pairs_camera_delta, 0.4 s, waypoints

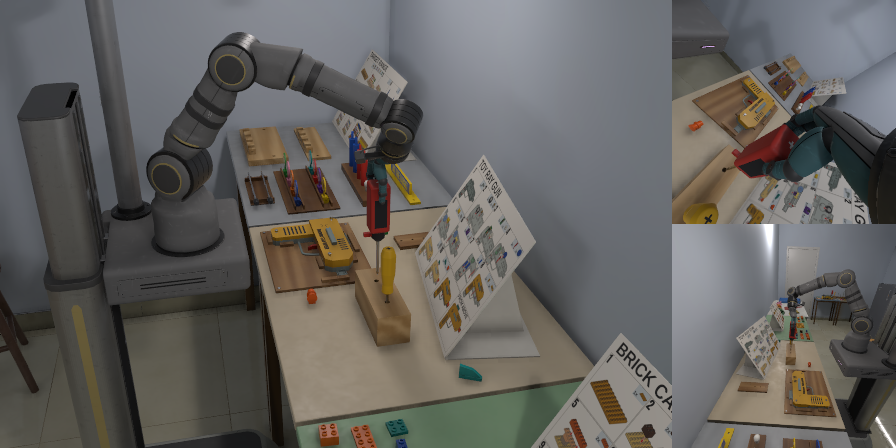R 87 -63 1458, 2 88 47, -21 -45 87, 36, tips 13 13 105, 20 61 106, 4 62 105. Base. Camera 901, -1 -89 -46

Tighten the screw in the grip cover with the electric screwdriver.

position x=-69 y=-69 z=+96 rotation rx=+0.1 ry=-13.8 rz=-7.0 grip=-15 thumb thumb_x=+4 thumb_y=+37 thumb_z=-13 index index_x=-2 index_y=-21 index_z=-6 middle middle_x=+0 middle_y=-17 middle_z=-6 | base forward=+0 left=+0 turn_left=+0.0
